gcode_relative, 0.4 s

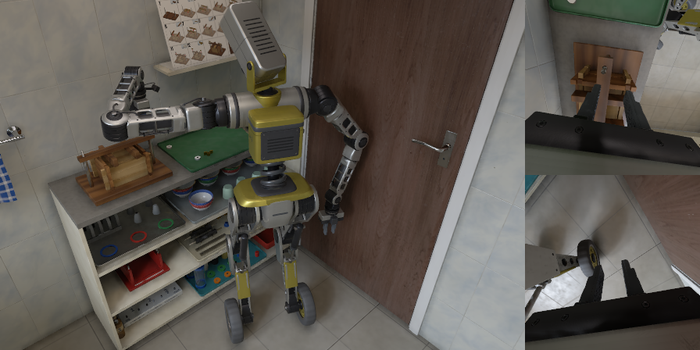R 81 -330 466, 0 0 -100, 0 -100 0, 30. L 278 448 1045, 0 1 -100, -94 -33 -1, 38. Base. Camera -1228 371 1743, 81 -23 -55, -27 -96 0

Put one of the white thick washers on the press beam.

T2 G91 G1 X23.4 Y-70.3 Z-35.2 A0.3 B0.0 C0.9 S38.3
